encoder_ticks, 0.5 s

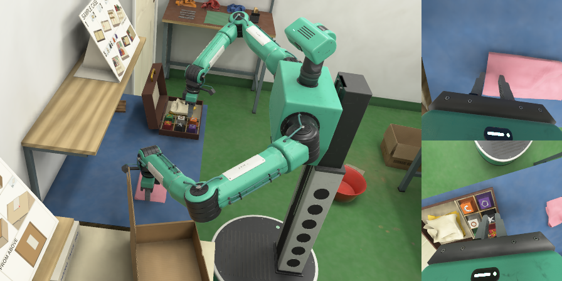R joints 107 55 -125 121 -91 65 -113, 482 -265 917, 0 5 -100, 8 100 5, 16. L joints 73 39 -95 94 77 -74 57, 594 189 807, 0 -4 -100, 1 -100 4, 32. Torso joints 648. Base. Camera 417 1350 2007, -3 -79 -61, -99 -6 13
3267,2679,631,3421,1017,2789,757,16,2882,2493,968,3114,2922,1210,2698,32,648,0,0,2048

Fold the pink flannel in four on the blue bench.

3266,2677,631,3418,1019,2788,755,16,2860,2484,964,3091,2907,1229,2690,32,648,0,0,2048
